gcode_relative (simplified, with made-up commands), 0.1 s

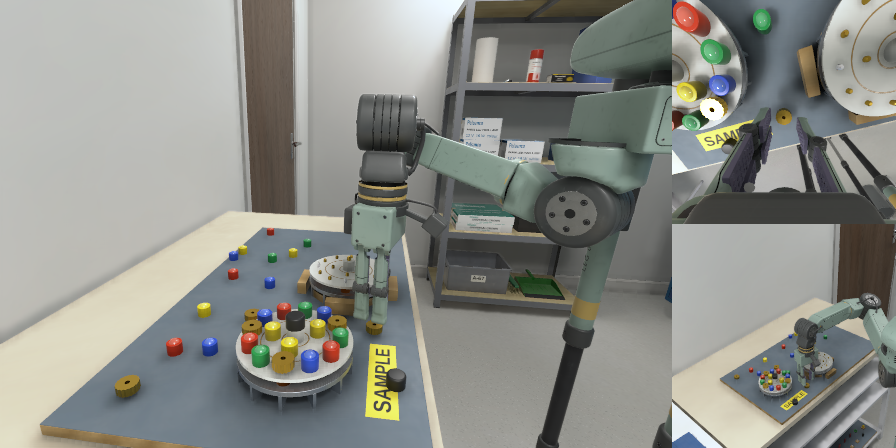R 544 139 66, 0 -1 -100, -27 -96 0, 33. Base. Camera 542 596 315, 13 -95 -28, -99 -14 2

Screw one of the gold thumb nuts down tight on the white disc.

G91 G1 X0.6 Y0.8 Z-1.7
